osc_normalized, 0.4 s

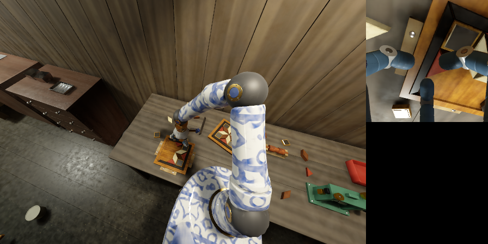R 339 302 850, 1 0 -100, -99 16 -1, 32, tips 0 -24 133, 20 12 133, -21 12 132. Base. Camera 6 175 1583, 52 19 -83, 34 -94 0

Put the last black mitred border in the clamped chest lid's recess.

[0.375, -0.212, 0.007, 0.013, 0.003, -0.928, 0.54, 0.000, 0.000, 0.000, 0.000, 0.000, 0.000, 0.000, 0.000, 0.000, 0.000, 0.000, 0.000]
